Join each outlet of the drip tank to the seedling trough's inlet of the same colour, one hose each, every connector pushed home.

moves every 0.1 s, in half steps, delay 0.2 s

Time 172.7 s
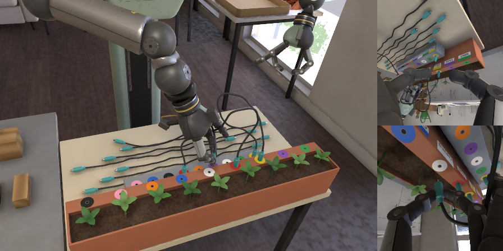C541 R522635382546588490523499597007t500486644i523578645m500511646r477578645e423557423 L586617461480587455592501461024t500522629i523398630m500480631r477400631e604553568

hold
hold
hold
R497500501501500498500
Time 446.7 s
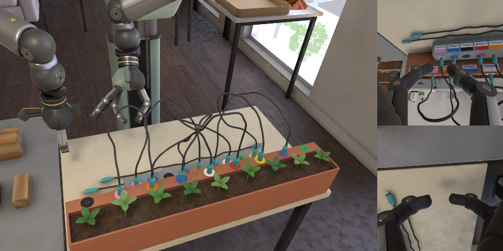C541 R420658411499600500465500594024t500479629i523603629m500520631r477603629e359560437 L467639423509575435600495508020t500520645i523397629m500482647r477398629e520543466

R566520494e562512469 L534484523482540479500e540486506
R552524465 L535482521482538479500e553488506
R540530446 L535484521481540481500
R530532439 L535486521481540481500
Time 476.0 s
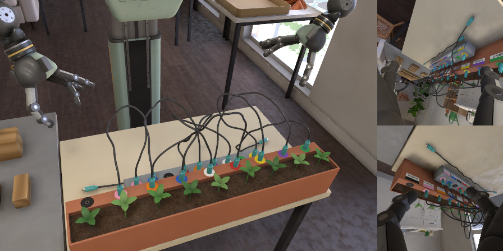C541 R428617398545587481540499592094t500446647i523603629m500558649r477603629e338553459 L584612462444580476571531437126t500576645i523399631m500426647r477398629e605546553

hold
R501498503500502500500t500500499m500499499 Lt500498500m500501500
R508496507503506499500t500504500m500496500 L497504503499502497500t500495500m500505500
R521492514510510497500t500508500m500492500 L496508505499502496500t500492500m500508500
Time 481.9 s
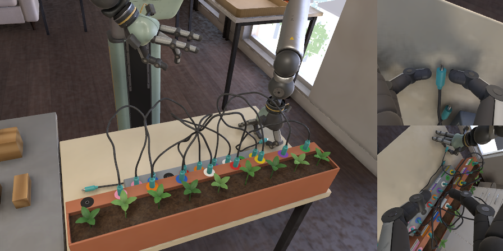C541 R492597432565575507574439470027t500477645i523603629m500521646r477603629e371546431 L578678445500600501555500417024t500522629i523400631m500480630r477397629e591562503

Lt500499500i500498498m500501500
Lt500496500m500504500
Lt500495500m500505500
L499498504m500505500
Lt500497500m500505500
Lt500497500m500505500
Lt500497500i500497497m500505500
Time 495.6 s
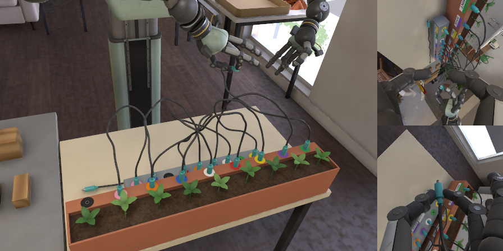C541 R539607448568573509570439462007t500486644i523578645m500510646r477583643e418547423 L592617472456558431530437428024t500522629i523398629m500480630r477398629e596550592

R499498502
hold
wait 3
R493504502485488512500 L499498502505500504500
R491512501471476522500 L502498501510500508500
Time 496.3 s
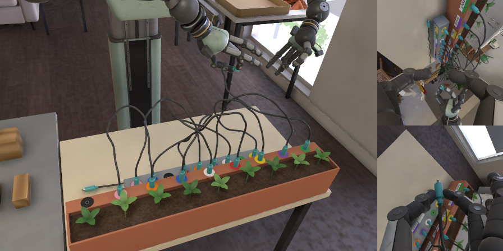C541 R540607448568573509569439462007t500486644i523578645m500510646r477583643e419547423 L592617472456558431530437428024t500522629i523398629m500480630r477398629e596550592

R490520505467470529500 L502498501508500507500
R487528506470470532500
R485530507470470532500
R484530509470472532500
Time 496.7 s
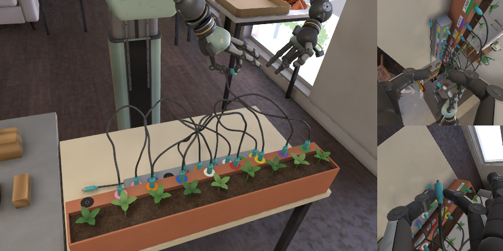C541 R538610449557582505581444482007t500486644i523578645m500510646r477583643e426540425 L592617472454559434533442426024t500522629i523398629m500480630r477398629e597551590

R484532509470472532500e579458541
R486532510468472531500
R486534510468472531500
R486536510470474532500
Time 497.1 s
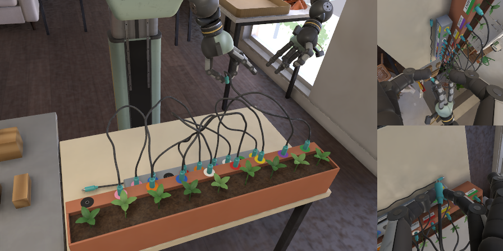C541 R535618450536593495593465512007t500486644i523578645m500510646r477583643e441531432 L592617472454559434533442425024t500522629i523398629m500480630r477398629e597551590

R489546507472478524500
R493560502475484517500
R496576492478490507500
R505580480481496500500
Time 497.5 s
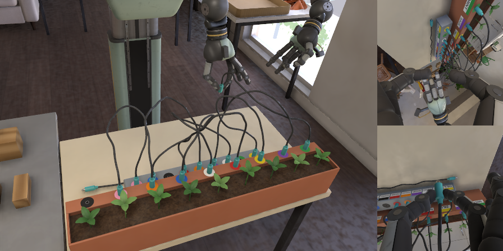C541 R533627451518596479593491536007t500486644i523578645m500510646r477583643e457528442 L592617473454559434533442425024t500522629i523398629m500480630r477398629e597551590

R515562458485500495500e523558500
R522540438487500495500e507550492
R529518419489500496500e498542489
R533504408491500495500e496538488
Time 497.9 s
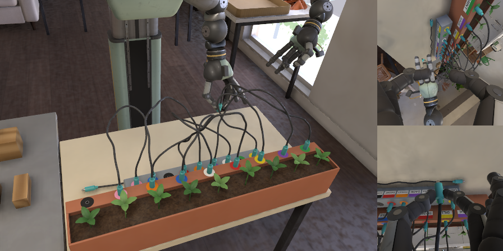C541 R535644444517592465591498540007t500486644i523578645m500510646r477583643e465540444 L592617472454559434533442425024t500522629i523398629m500480630r477398629e597551590

R533502406491500495500
R531508411492500497500
R529514423494500498500e506542502
R523520434e508548503
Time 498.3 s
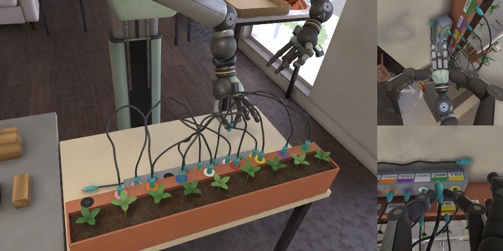C541 R542646426519589459591499541007t500486644i523578645m500510646r477583643e465546442 L592617472454559434533442425024t500522629i523398629m500480630r477398629e597551590

R514518454e505540504
R508512471e504536501 Le502502494
R502504488
hold
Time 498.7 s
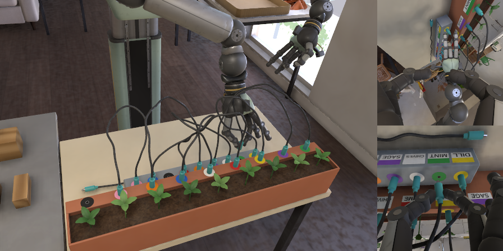C541 R548650411520588458591499541007t500486644i523578645m500510646r477583643e466554443 L592617472454559434533442425024t500522629i523398629m500480630r477398629e597551590

hold
hold
hold
hold
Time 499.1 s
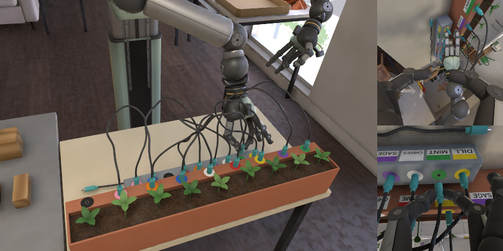C541 R548651410520588457591499541007t500486644i523578645m500510646r477583643e466557443 L592617472454559434533442425024t500522629i523398629m500480630r477398629e597551590

R496498501
hold
hold
hold
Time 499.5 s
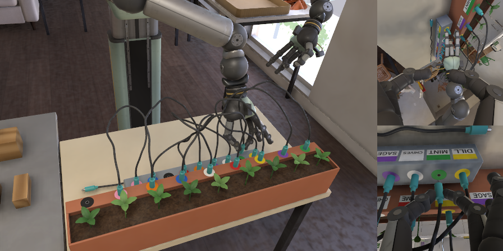C541 R548651409520588457591499541007t500486644i523578645m500510646r477583643e466557443 L592617472454559434533442425024t500522629i523398629m500480630r477398629e597551590

hold
R497500501501500498500
R496504499500500494500
R497508497499500491500
R499508497499500491500
R499508497499500491500
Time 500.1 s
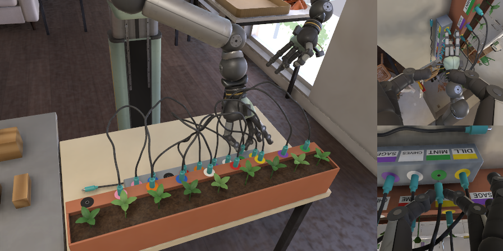C541 R548652409523587457591496541007t500486644i523578645m500510646r477583643e464557441 L592617472454559434533442425024t500522629i523398629m500480630r477398629e597551590

R498508499499500491500
R496508499498500493500
R496508499
R497508501
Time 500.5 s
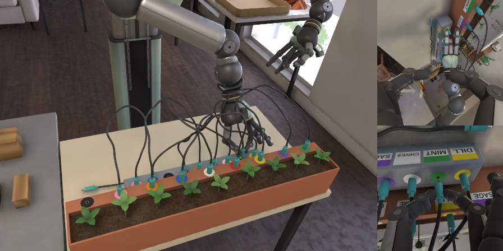C541 R549654409527586457591491541007t500486644i523578645m500510646r477583643e462559439 L592617472454559434533442425024t500522629i523398629m500480630r477398629e597551590

R499508502
R497506501
R497508501
R497508501
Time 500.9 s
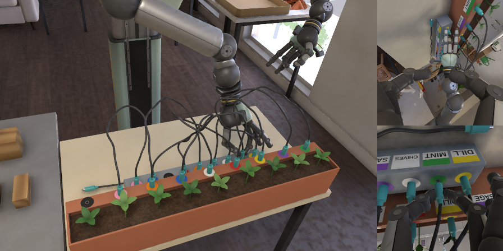C541 R549656408529585456591490541007t500486644i523578645m500510646r477583643e461560439 L592617472454559434533442425024t500522629i523398629m500480630r477398629e597551590

hold
hold
hold
R497506501
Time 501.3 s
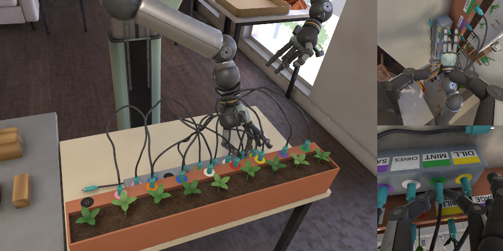C541 R549656408529585456591490541007t500486644i523578645m500510646r477583643e462561439 L592617472454559434533442425024t500522629i523398629m500480630r477398629e597551590

R497510501
R495514502
R495516502
R497516501
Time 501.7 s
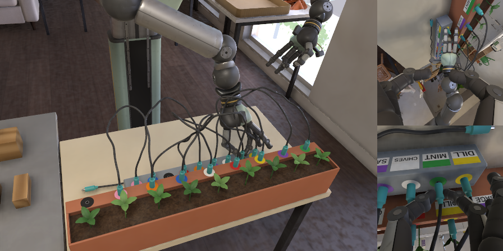C541 R549657408529585456591490541006t500486644i523578645m500510646r477583643e462561439 L592617473454559434533442425024t500522629i523398629m500480630r477398629e597551590

R497516501
R495514502
R495516502
hold
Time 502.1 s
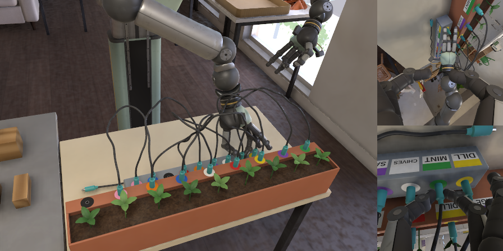C541 R549658408529585456591490541006t500487644i523578645m500511646r477583643e462562439 L592617472454559434533442425024t500522629i523398629m500480630r477398629e597551590

R497516503
hold
hold
hold
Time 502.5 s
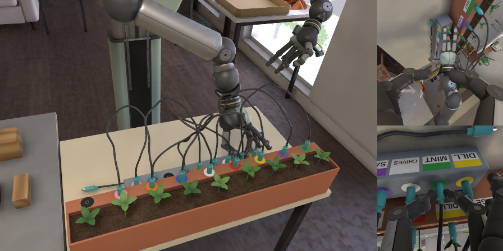C541 R549658408529585455591490541006t500487643i523578645m500511646r477583643e462562440 L592617473454559434533442425024t500522629i523398629m500480630r477398629e597551590

hold
R497504501t500517492m500472485r500499500
R497508503t500503499m500494498r500499500
R495504502t500499500m500499500r500501500
R495498502m500501500r500501500
R497494503t500499500
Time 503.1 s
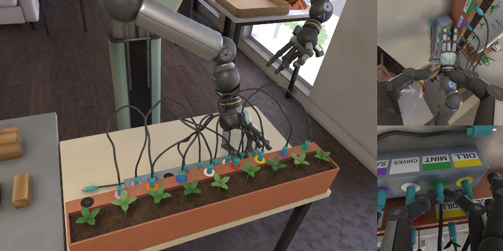C541 R549658408529585456591490541008t500486644i523578645m500511647r477582644e462562439 L592617472454559434533442425024t500522629i523398629m500480630r477398629e597551590

R497490503
R496488505t500496500m500502499
R492486510t500494500i500511494m500506499r500509494
R488486521t500493500i500516491m500507499r500510493
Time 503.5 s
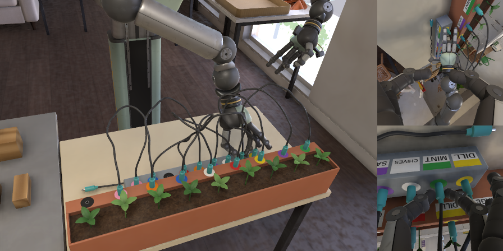C541 R549657408529585456591490541012t500484644i523578645m500514647r477583643e461561439 L592617472454559434533442425024t500522629i523398629m500480630r477398629e597551590

R484488533t500496501i500518489m500504500r500511493
R480494544t500499501i500515490r500512491
R479502554t500501501i500510493r500510492
R476514563500498500500i500506495e500504500
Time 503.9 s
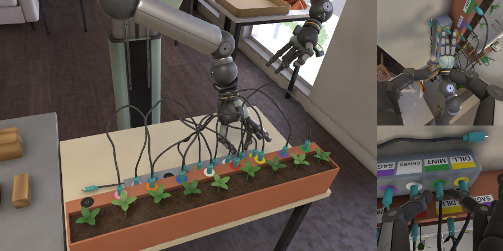C541 R546655414529585456591490541024t500478644i523594636m500519646r477594637e459559437 L592617472454559434533442425024t500522629i523398629m500480630r477398629e597551590

R475524565e504508501
R471524570i500502498e508512507
R470520574i500504496
R469508576i500504496
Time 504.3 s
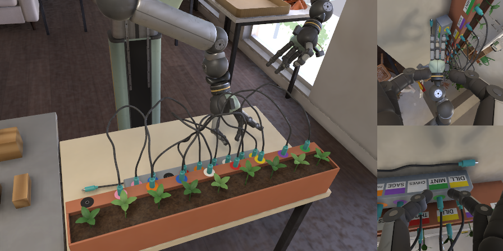C541 R542658425529585456590490541022t500479645i523600632m500519646r477598634e459560437 L592617472454559434533442425024t500522629i523398629m500480630r477398629e597551590

R471500577
R478496558i500504496
R482496538i500504496
R491496520
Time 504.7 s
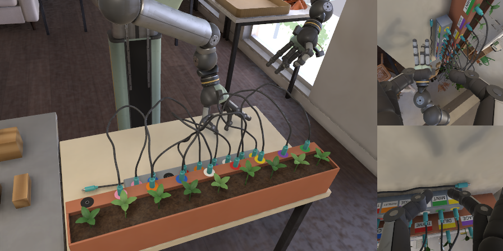C541 R535660443529585457590490541022t500479645i523600632m500519646r477598634e461563439 L592617472454559434533442425024t500522629i523398629m500480630r477398629e597551590

hold
R497498501
hold
hold
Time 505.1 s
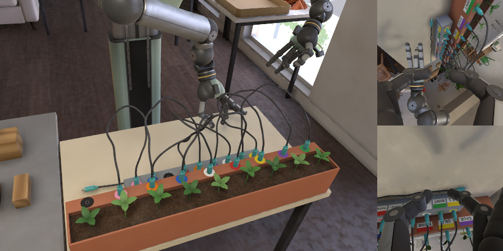C541 R533660447529585457591491541022t500479645i523600632m500519646r477598634e461563439 L592617472454559434533442425024t500522629i523398629m500480630r477398629e597551590

Rt500492503m500508503
Rt500474505m500525505
Rt500459504m500543503
Rt500454499m500546498
Rt500465496m500533495
hold
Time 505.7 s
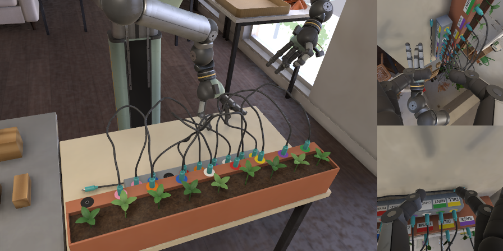C541 R533660447528585457591491541078t500454651i523600632m500549652r477598634e461563439 L592617472454559434533442425024t500522629i523398629m500480630r477398629e597551590

Rt500489496
Rm500503499
Rt500498498i500503497m500499499r500505496 L496498501501500498500
R489496502499494502500t500503499m500495500 L489502502506498496500
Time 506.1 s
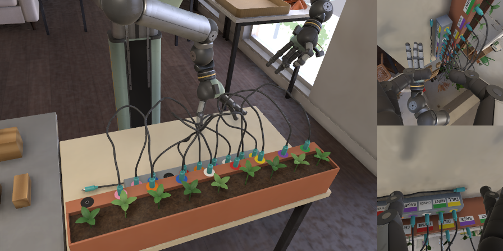C541 R533660447528585456591491541126t500428647i523600632m500573647r477598634e461563439 L592617472454559434533442425024t500522629i523398629m500480630r477398629e597551590

R476494502501486504500t500507499m500492500e484484490 L476506502513496492500
R460490499501476509500t500510499m500490500 L461512501526494486500
R448488498504468512500t500510500m500489500 L447518500537492479500
R437486499505462517500t500509500m500489500 L441524498543490475500
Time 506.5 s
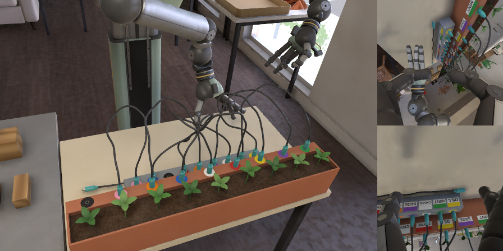C541 R531659447529586458589492546121t500429645i523599632m500568647r477601631e460561438 L590618473456563436532445423024t500522629i523398629m500480630r477398629e597551590

R433486498504458518500t500507500m500489500 L439530498543490475500
R433486498505458517500t500506500m500489500e436464471 L446542498543490475500
R428488494505458517500t500506500m500489500 L451560495543490473500
R420490487504456518500t500507499m500489495 L455580488543490473500e515552344
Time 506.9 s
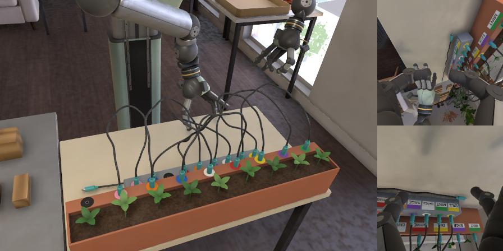C541 R519657447529590468573500568097t500440645i523599632m500555647r477601630e447555430 L579624472472585456531464412024t500522629i523398629m500480630r477398629e602555578

R414494480504456518500t500508500m500488491 L460592486542490477500e500536339
R412496473504458518500t500508499m500489487 L467592486537492479500e488518354
R410496473504458518500t500509498m500490488 L474586491530492481500e480510376
R406494471504456518500t500509495m500490492 L482566496520494486500e481502410
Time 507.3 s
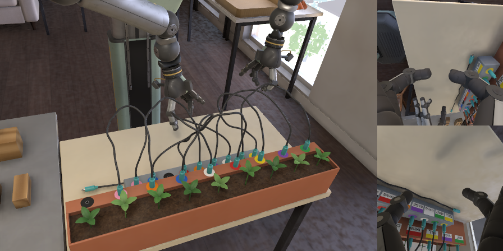C541 R502655444526595480546506589076t500447645i523599632m500541643r477601630e430547425 L570641471490598484533488406024t500522629i523398629m500480630r477398629e605565547

R406496471506456519500t500509492m500490496 L490540499510498491500e487492447
R408496472504458518500t500509489m500490499 L495516502503500497500
R410496473504458518500t500510487m500494499e429494503
R409498470504460518500t500510491m500495500e433504504
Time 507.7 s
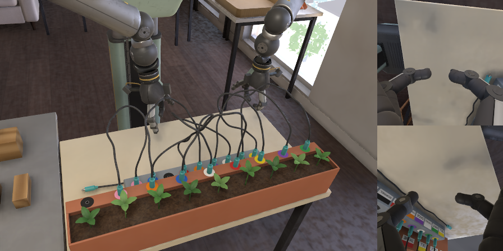C541 R482654437518598491514507599053t500457641i523599632m500528631r477601630e412542423 L566656469501600500536500407024t500522629i523398629m500480630r477398629e602565528

R410502466503464516500t500509495e432512506
R410506462502470513500t500507499e429520509
R411510462503478510500t500506500e423530513 L497500501
R411510458502484507500t500507501e424530518
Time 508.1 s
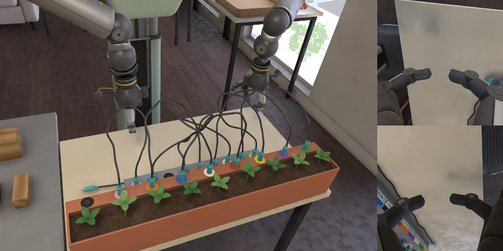C541 R463654430508600497484504599034t500469629i523599632m500521631r477601630e396541424 L566656469500600500536500407024t500522629i523398629m500480630r477398629e602565528

R412512456500488506500t500503500i500503497m500497499e431522520
R413516457500490506500t500505498i500501499m500492496r500499501e435524522
R420516457501490504500t500501500i500504497m500501500r500501499e443524522
R436516452501492504500t500501499m500499499
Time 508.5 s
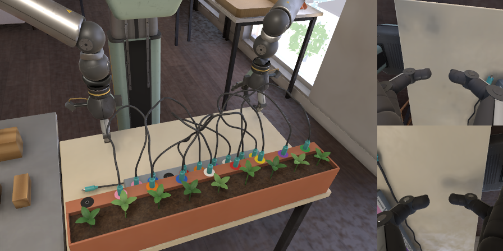C541 R441657420502600499469501595025t500476629i523599633m500519630r477601630e375548429 L566657469501600500536500407024t500522629i523398629m500480630r477398629e602565528

R455520446501494504500t500501501m500504502
R487524440499496502500r500502498
R510528436
R523528434
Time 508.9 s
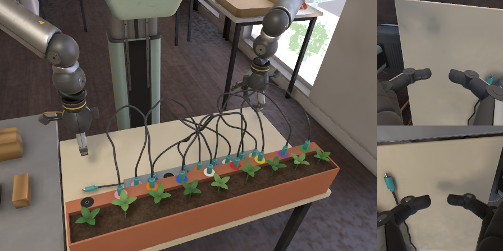C541 R429662408499600500464500593023t500478629i523602630m500518630r477601631e372551430 L566656469501600500536500407024t500522629i523398629m500480630r477398629e602565528

R526526433
R526526437r500503497
R524524445
R517516457
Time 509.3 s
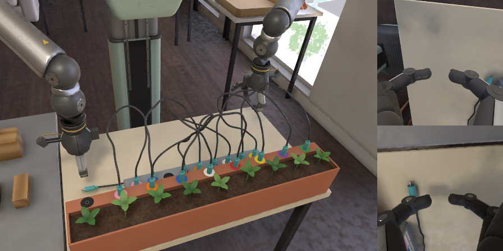C541 R434668393499600500463500593023t500478629i523602629m500519630r477601631e384556425 L566657469501600501536500407024t500522629i523398629m500480630r477398629e602565528

R509510474
R504504489
R501500498500500500500
hold
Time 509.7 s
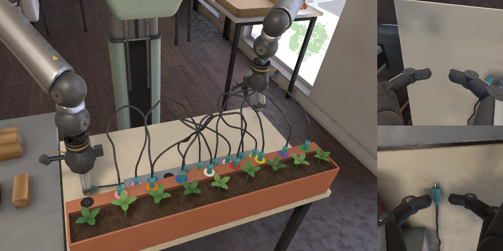C541 R437672385499600500463500593023t500478629i523603629m500519631r477601631e389558424 L566657469501600501536500407024t500522629i523398629m500480630r477398629e602565528

hold
R499500502
R499504502500504500500
R499508502500508500500e511504498
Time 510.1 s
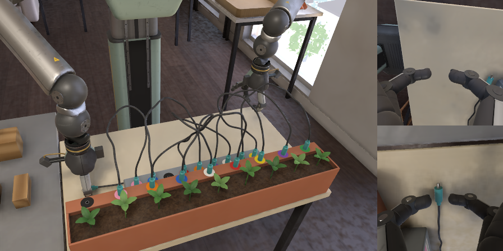C541 R438672384499600500463500593023t500478629i523603629m500519631r477601631e390558424 L566657469501600501536500407024t500522629i523398629m500480630r477398629e602565528

R499510502500508500500
R499510502
R499510504500502500500
R497508501
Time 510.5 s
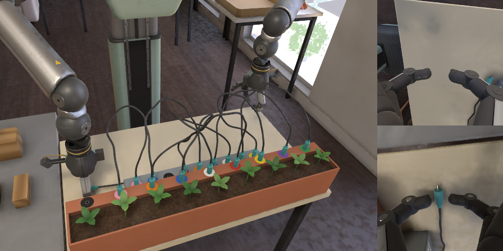C541 R438674385499600500468499595023t500478629i523603629m500519631r477601631e391559423 L566657469500600501536500407024t500522629i523398629m500480630r477398629e602565528

R499508502
R499510502
R499510502
R499510502
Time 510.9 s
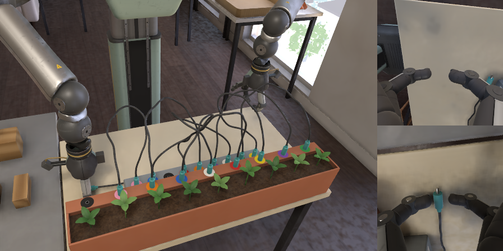C541 R438676385499600500468499595023t500478629i523603629m500519631r477601631e392560423 L566657469501600501536500407024t500522629i523398629m500480630r477398629e602565528

R499510502
R499498502r500502498
hold
R497498501r500503497
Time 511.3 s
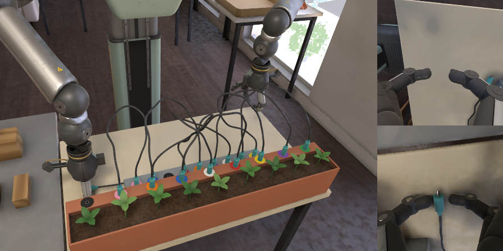C541 R438678384499600500468500595023t500479628i523603629m500520630r477601631e392562423 L566656469501600500536500407024t500522629i523398629m500480630r477398629e602565528

Rr500502498
Rr500503497
Rt500499500
Rt500502500m500498500r500502498
Rt500505500m500495500
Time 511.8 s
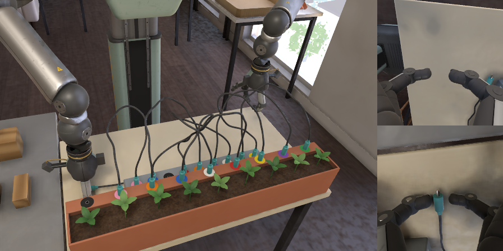C541 R438677384499600500468499595024t500479629i523603629m500520631r477600631e392561423 L566657469501600501536500407024t500522629i523398629m500480630r477398629e602565528

hold
Rt500504500m500495500
Rt500503500m500495500
Rt500503500m500495500
Rt500503500m500495500
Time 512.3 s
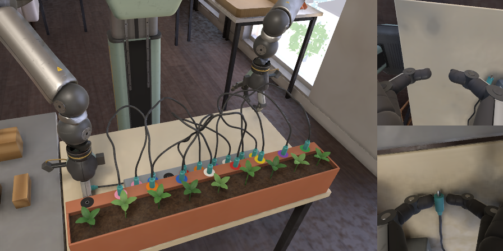C541 R438677384499600500468499595015t500483629i523603629m500515631r477600632e392561423 L566657469501600501536500407024t500522629i523398629m500480630r477398629e602565528

R499500502t500500499m500498499
Rt500502497i500497502m500494496r500501499
Rt500505496i500494505m500490493r500498502
R499502502t500506496i500494505m500489493r500494504
Rt500507497i500494505m500489495r500493506
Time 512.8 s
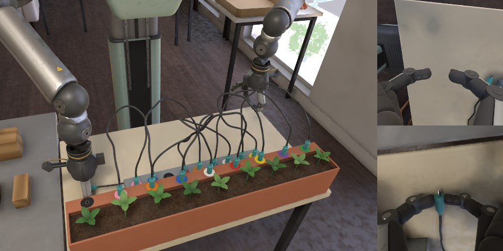C541 R438677385499600500468499595010t500484629i523602630m500512631r477600632e392561423 L566657469501600500536500407024t500522629i523398629m500480630r477398629e602565528

Ri500494505
Rt500507497i500494505
Ri500494505
Ri500494505m500489494r500493505
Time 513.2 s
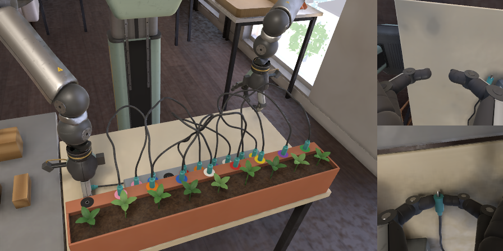C541 R438678385499600501468498595008t500485628i523597634m500510630r477598633e393562423 L566657469501600500536500407024t500522629i523398629m500480630r477398629e602565528

Ri500492506
hold
hold
R500496500498500499500r500493505
R501492498496500499500
